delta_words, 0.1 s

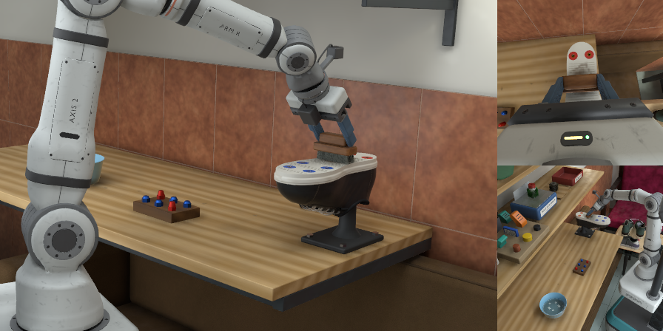R 180 254 1488, 43 76 49, 75 0 -66, 63. Base. Camera 478, 1 21 98, 100 -4 0

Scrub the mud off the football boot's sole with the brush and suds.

R right 24 down 4 away 28 tipaway 0 close 10 B500500500
